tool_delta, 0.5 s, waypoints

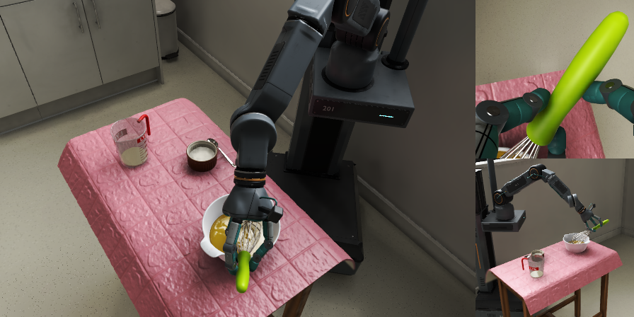R 42 664 368, -3 76 -65, -100 0 4, 37, tips 0 -13 149, 28 19 146, -28 18 146. Camera 829, 3 72 70, 100 -4 0

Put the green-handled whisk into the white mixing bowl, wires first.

R490500509500499500485t500519490i495485497m504486497
